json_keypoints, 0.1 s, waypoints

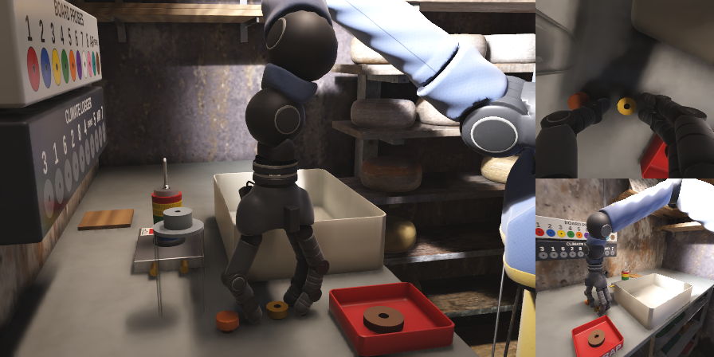R 624 -437 883, 0 0 -100, -88 47 0, 47, tips 0 -35 177, 15 35 178, -15 34 178. Base. Camera 1162 -108 1222, -82 -52 -24, -53 85 -1
{"arm": {"points": [624.0, -436.3, 1003.2, 653.5, -452.4, 883.2, 594.4, -420.8, 883.2], "thumb": [0.0, -35.1, 176.9], "index": [15.2, 34.6, 178.2], "middle": [-15.2, 34.2, 178.2]}, "base": [0.0, 0.0, 0.000]}

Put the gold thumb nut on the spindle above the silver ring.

{"arm": {"points": [623.7, -435.9, 1004.5, 651.0, -451.0, 884.6, 596.8, -421.7, 884.4], "thumb": [0.0, -32.1, 176.4], "index": [15.2, 32.0, 177.7], "middle": [-15.2, 31.2, 177.7]}}
